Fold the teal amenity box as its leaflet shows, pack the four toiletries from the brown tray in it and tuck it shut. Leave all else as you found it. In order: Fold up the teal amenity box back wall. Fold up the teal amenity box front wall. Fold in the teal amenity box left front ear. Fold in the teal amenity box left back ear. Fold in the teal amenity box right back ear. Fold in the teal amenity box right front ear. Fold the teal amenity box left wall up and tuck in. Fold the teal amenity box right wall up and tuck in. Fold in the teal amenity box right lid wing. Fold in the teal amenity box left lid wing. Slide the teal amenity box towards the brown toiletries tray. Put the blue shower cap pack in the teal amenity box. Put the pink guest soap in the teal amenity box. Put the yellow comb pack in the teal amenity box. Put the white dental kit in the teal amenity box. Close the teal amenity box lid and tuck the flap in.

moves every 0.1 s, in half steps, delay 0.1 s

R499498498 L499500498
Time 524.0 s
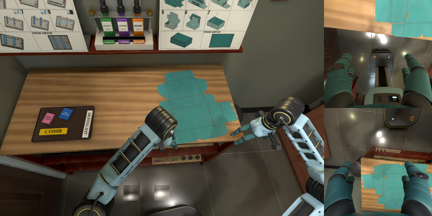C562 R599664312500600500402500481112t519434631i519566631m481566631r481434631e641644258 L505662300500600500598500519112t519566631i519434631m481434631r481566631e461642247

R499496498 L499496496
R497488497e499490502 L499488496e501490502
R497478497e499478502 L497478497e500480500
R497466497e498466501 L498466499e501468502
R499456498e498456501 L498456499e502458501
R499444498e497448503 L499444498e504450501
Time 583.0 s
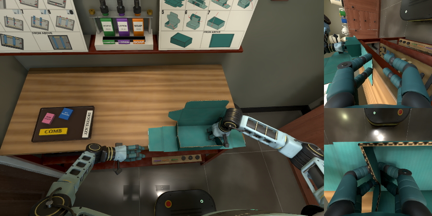C562 R581711327500600500400500494000t518493628i519506629m481507629r481494628e647657289 L486713304587547513454588493024t518520631i519480631m481480631r481520631e439634242

L506556498500498500500
L512566499
Rt502513494i499475483m499473482r499525483 L518556499
L533534502e511532503
L546514503e507520494
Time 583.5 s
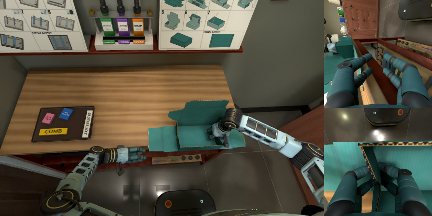C562 R581711327500600500400500494000t518493628i519506628m481507628r481494628e647657289 L487723304588546513454589493024t518520631i519480631m481480631r481520631e441640246

Ri499475483m499474482r499525483 L542488504e498506486
Ri499475484m499473482r499525483 L529466501e491488482
Ri499475484m499473482r499525483 L515442500502500501500e484474471
Ri499475484m499473482r499525483 L511422501504502501500t500502500i500497500m500497500r500503500e481462468
Ri499475484m499473482r499525483 L517408504512510505500
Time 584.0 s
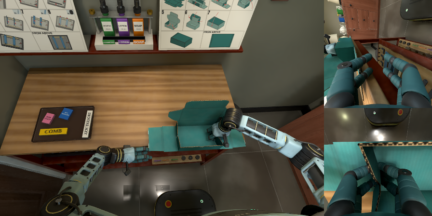C562 R581711327500600500400500494000t518493628i519506628m481507628r481494628e647657289 L494721304587547514454588493024t518520631i519480631m481480631r481520631e441641243

Ri499475484m499473482r499525483 L527406509517520510500t500505500i500495500m500493500r500505500
Ri499475484m499473482r499525483 L536410520520532520500i500497500m500493500
Ri498475484m499473482r499525483 L543416532518538528500t500505500i500495500m500491500r500505500
Ri498475484m498473482r498525483 L547424554508530537500m500492500
Ri498475484m498473482r498525483 L553430569498516542500t500504500i500495500m500491500r500505500
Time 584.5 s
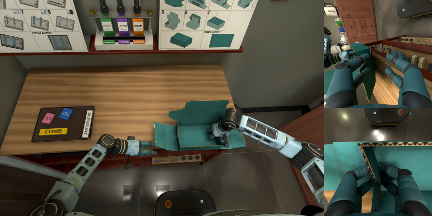C562 R581711327500600500400500494000t518493628i519506628m481507628r481494628e647657289 L500701307583555506444582511035t518526631i519475631m481474631r481525631e438632240

Ri498475484m498473482r498525483 L562438571488498542500t500503500m500493500
Ri498475484m498473482r498525483 L567444561483486539500t500505500i500495500m500492500r500505500
Ri498475484m498473482r498525483 L575454543484476535500m500493500
Ri498475484m498473482r498525483 L577464527487472530500t500504500i500495500m500492500r500505500
Ri498475484m498473482r498526483 L571478512492476518500t500503500r500503500
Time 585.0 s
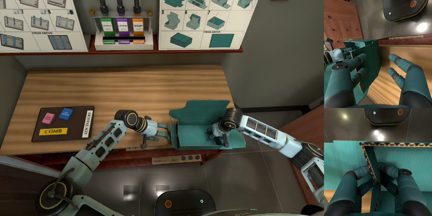C562 R581711327500600500400500494000t518493628i519506628m481507628r481494628e647657289 L513688320563578500422563506047t518532631i519469631m481465631r481531631e442633254

Ri498475484m498473482r498526483 L561488505498484509500e514496531
Ri498475484m498473482r498525483 L552498503499492504500i500499500m500497501
Ri498475484m498473482r498525483 L548508502499498504500m500499501
Ri498475484m498473482r498526483 L546516503499500504500m500500501
Ri498475484m498473482r498526483 L544522501499500504500m500501500
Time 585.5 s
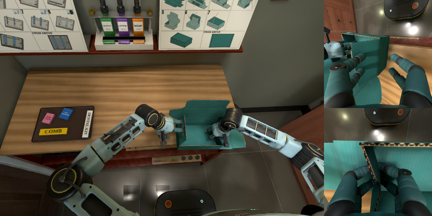C562 R581711327500600500400500494000t518493628i519506628m481507628r481494628e647657289 L526686323555584504416555495053t518535631i519466631m481461631r481534631e446632263

Ri498475483m498473481r498526482 L537528501m500502500
Ri498475483m498473481r498526482 L531530500501500502500
Ri498475483m498473481r498526482 L523530500501500504500m500502500
Ri498475483m498473481r498526482 L516530500502500506500m500502500r500501500
Ri498475483m498473481r498526482 L513528501501500510500
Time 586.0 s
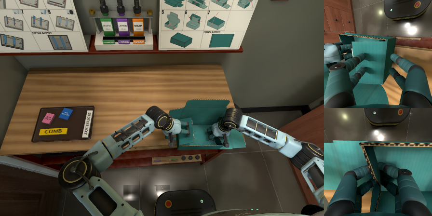C562 R581711327500600500400500494000t518493628i519506628m481507628r481494628e647657289 L533692323553585503415553494054t518535631i519465631m481463631r481534631e450636268

Ri498475483m498473481r498526482 L510528499500500515500t500498500i500503500m500504500r500498500
Ri498475483m498473481r498526482 L508524500498500523500t500494499i500510499m500509499r500490499
Ri498475483m498473481r498526482 L506520500497500530500t500486497i500523496m500522496r500478495
Rt502513494i498475483m498473481r498526482 L504518501498500533500t500476493i500536488m500536488r500465487
Ri498475483m498473481r498526482 L504518501498500533500i500529489m500530489r500471488
